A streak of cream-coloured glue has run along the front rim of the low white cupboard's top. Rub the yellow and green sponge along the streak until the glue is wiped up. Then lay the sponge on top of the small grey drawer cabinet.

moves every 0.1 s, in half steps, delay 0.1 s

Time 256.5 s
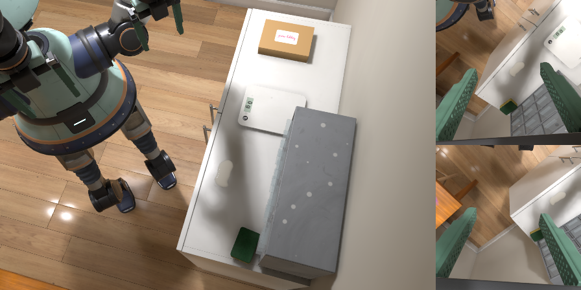C567 R416654338500600500586500550080e353628336 L462674390500600501587500549080e460642456

hold
Le510504498
Le524510496
Le532514493
L505512503500496500500e532518498
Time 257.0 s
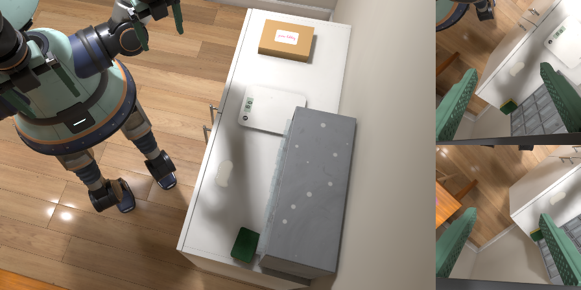C567 R416654338500600500586500550080e353628336 L462674391500600501587500549080e464643455

L515534510501488503500
L530558517503480504500
L541580520505472504500e518540527
L546594520505466504500e516544530
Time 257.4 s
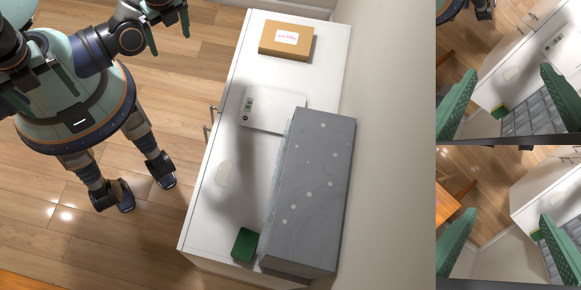C567 R416654338500600500586500550080e353628336 L468686394497600503579500561080e470651459

L545594517505464504500e524548525
L547596514505464504500e524548519
L545594508505464504500e518538513
L543588503505464504500e512524508
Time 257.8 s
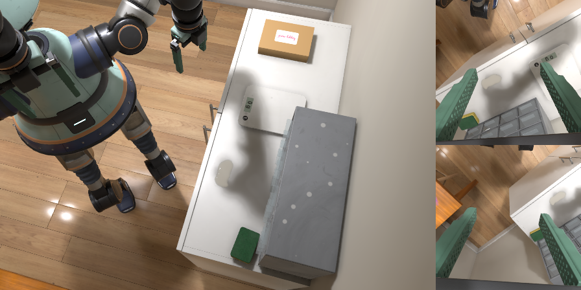C567 R416654338500600500586500550080e353628336 L478706396492600505560501580080e475661463

L540586500505462504500
L537582493503462504500
L537582489503462504500
L533576483503464504500e531520482
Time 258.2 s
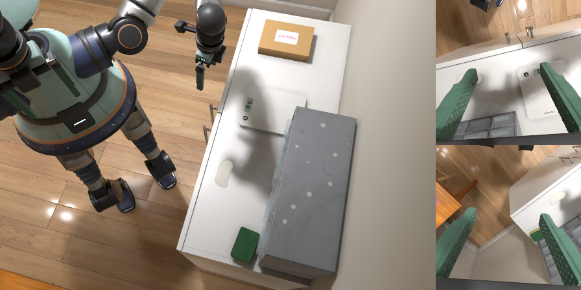C567 R416654338500600500586500550080e353628336 L486725395487599505534500594080e478664462

L531572477502464505500
L529570472501464507500
L527568467499462506500
L526564461500462504500
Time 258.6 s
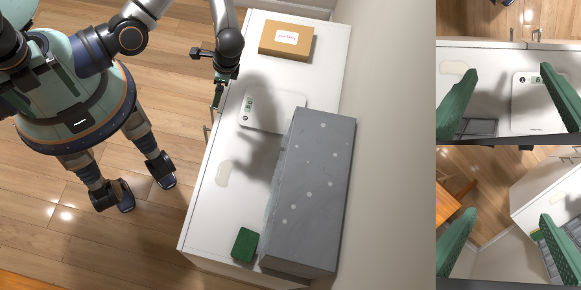C567 R416654338500600500586500550080e353628336 L492740389481598501507500600080e487670457

L523560458500464504500
L520558450499464506500
L518554444497462505500
L517550442497462505500
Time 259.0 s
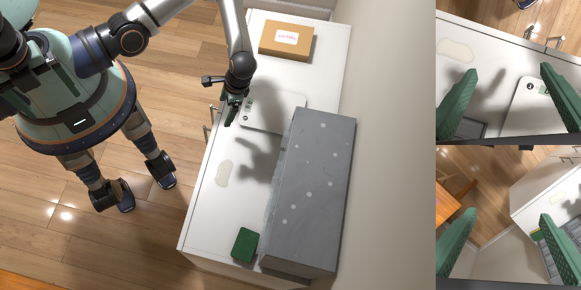C567 R416654337500600500586500550080e353628336 L496753379477597496480500598080e495683450

L515548436497462505500
L514544431497464505500
L512540426496464505500
L508536419496462505500
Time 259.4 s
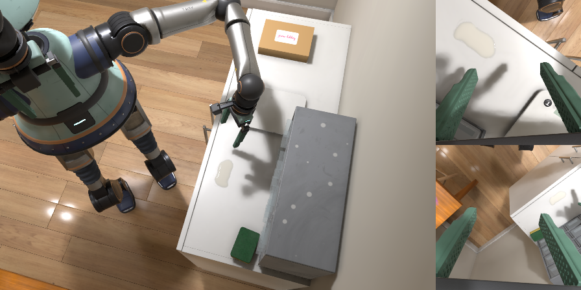C567 R416654338500600500586500550080e353629336 L500763364475596487453500589080e499710441

L504536413496462505500
L504532409496464505500
L503528406496464505500
L502524401494462504500
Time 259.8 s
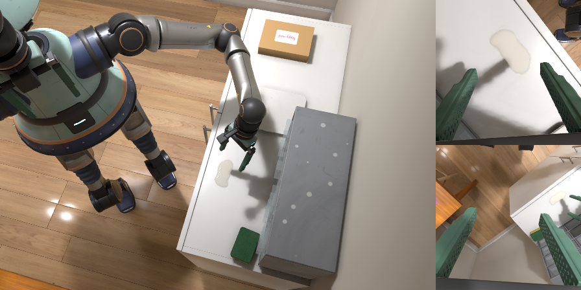C567 R416654338500600500586500550080e353628336 L500770344476594478431499572080e499726426

L500520395494462504500
L498518390494462504500
L497514387493464501500
L496510389493466501500
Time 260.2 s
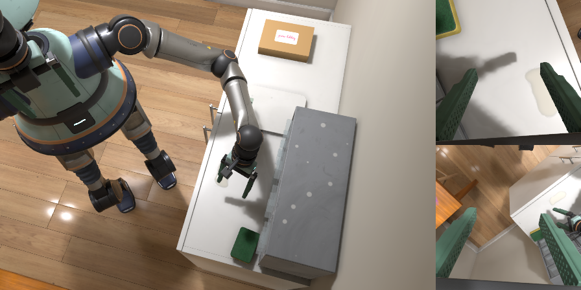C567 R416654337500600500586500550080e353628336 L500774321481593468413499550080e496733408

L493508390493466501500
L494506399493470501500
L495502415494476499500
L496500440496482500500
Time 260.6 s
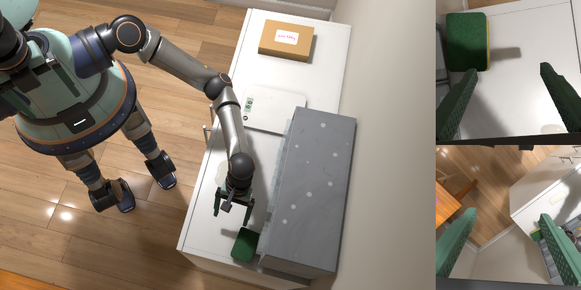C567 R416654337500600500586500550080e353628336 L498775298488591460404500528080e491735391

L500500473
hold
hold
hold
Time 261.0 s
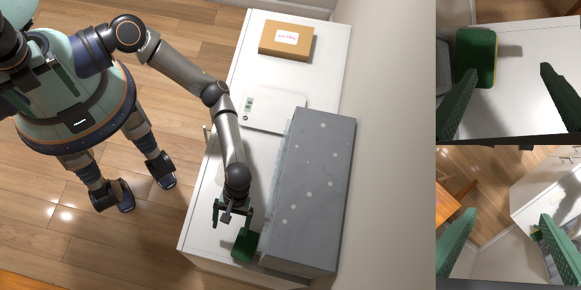C567 R416654338500600500586500550080e353629336 L498775296489591459404500526080e490734388

L502514487
L504532473
L507544468
L507548472
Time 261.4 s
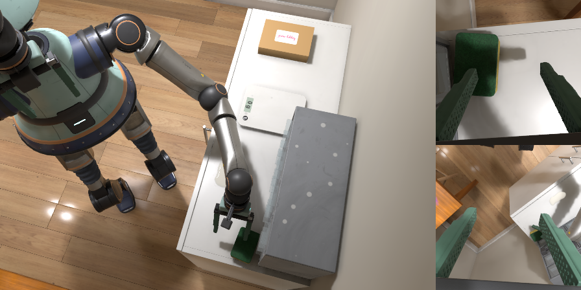C567 R416654337500600500586500550080e353629336 L499781291488591459404499526080e487735384

L501538485
L496520498
L482510514
L468506525
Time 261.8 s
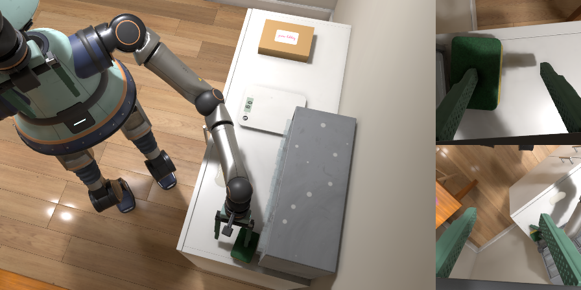C567 R416654338500600500586500550080e353628336 L498785290489590459403500526080e486736384

L453506533e499528539
L446506538
L449506537
L459506534
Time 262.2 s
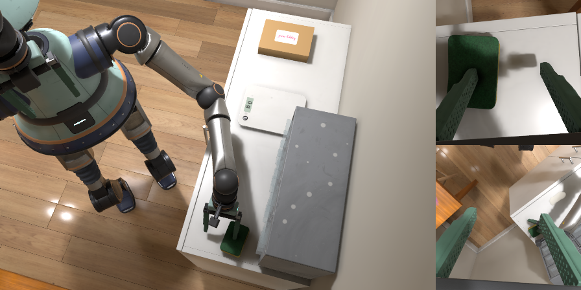C567 R416654338500600500586500550080e353629336 L488786297490590458403501526080e486741392

L474504521
hold
hold
hold
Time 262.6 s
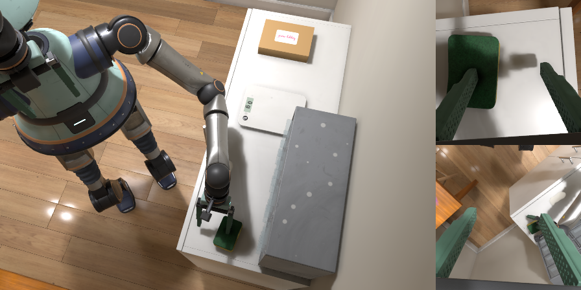C567 R416654338500600500586500550080e353629336 L485786299490590459404501526080e486742394

L501490503
L509474500502502501500
L532470498502510501500
L554476495500516500500
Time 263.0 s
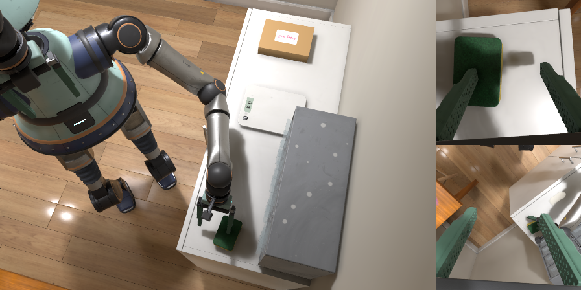C567 R416654338500600500586500550080e353629336 L490781299487591460405500531080e488740393

L555490496500516500500
L546502496500514500500
L525518490
L503532484500502500500
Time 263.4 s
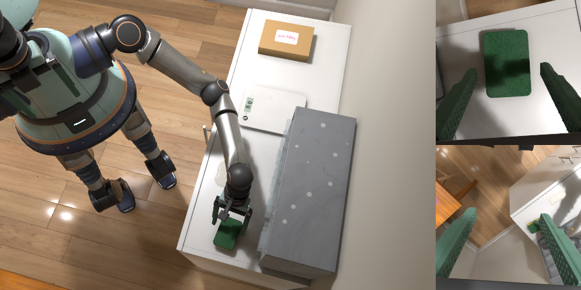C567 R416654338500600500586500550080e353629336 L497783297484591461408500539080e489736389

L494536484
L495530488
L495520491
L498512495
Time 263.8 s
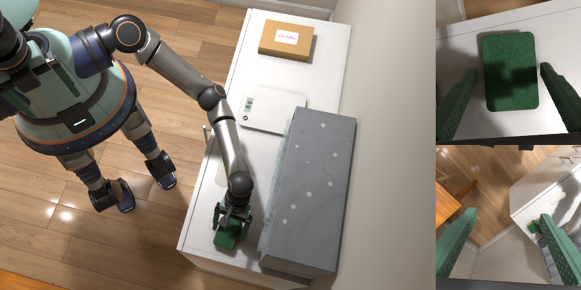C567 R416654338500600500586500550080e353629336 L496788294484591461408500539080e487737387

hold
hold
hold
L500500500500500500475
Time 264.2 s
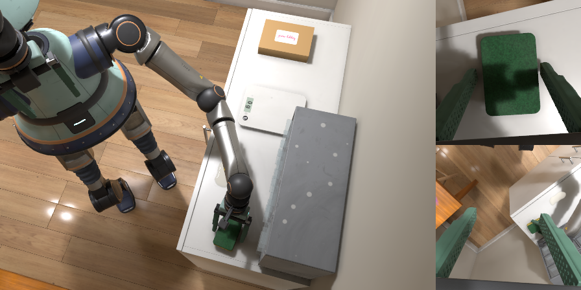C567 R416654338500600500586500550080e353629336 L496789294484591461408500539080e487737386

hold
hold
hold
hold
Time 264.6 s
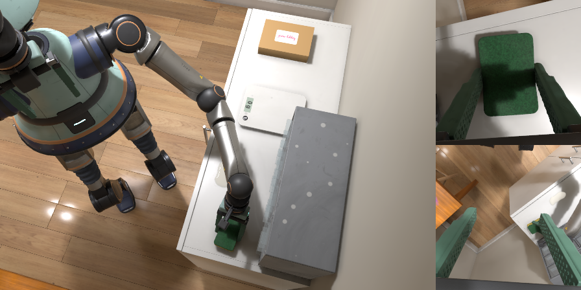C567 R416654338500600500586500550080e353629336 L496789294484591461408500539056e487737386

L500500500500500500497
hold
hold
hold
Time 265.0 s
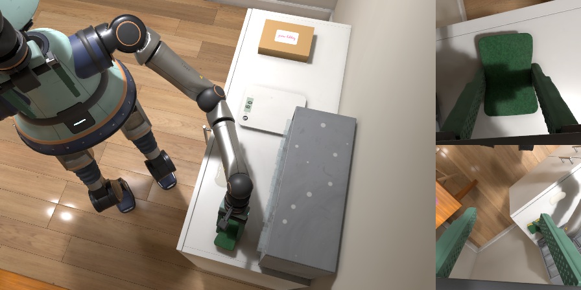C567 R416654338500600500586500550080e353629336 L496789294484591461408500539054e487737386

hold
L497486510500492500497
L496474522500482500496
L493472532500474500500
